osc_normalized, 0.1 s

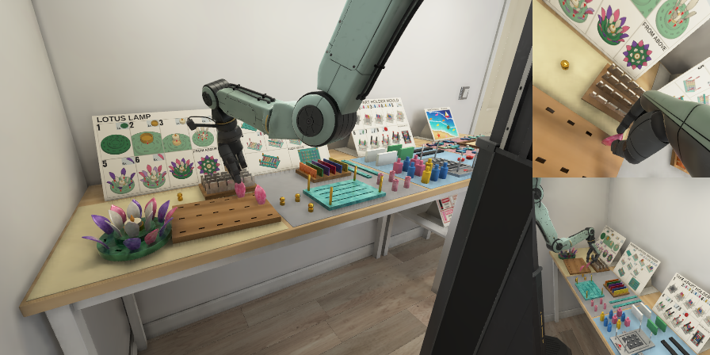R 488 -270 72, -41 29 -87, 38 -81 -45, 5, tips 20 39 149, 21 73 150, 8 53 89, -13 48 80. Base. Camera 209 425 357, 24 -90 -36, -97 -25 -2

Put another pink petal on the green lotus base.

[-0.020, 0.013, -0.033, 0.000, 0.000, 0.000, 0.92, 0.000, 0.000, 0.000, 0.000, 0.000, 0.000, 0.000, 0.000, 0.000, 0.000, 0.000, 0.000, 0.000, 0.000, 0.000]
